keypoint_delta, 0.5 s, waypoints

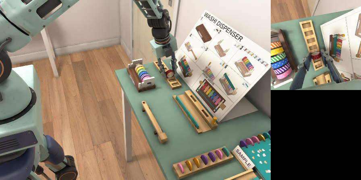R 156 628 819, 25 96 10, 91 -27 32, 40. Base. Camera 672, 0 67 74, 100 0 0

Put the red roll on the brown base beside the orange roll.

R488449505501499501493503498 B500500500
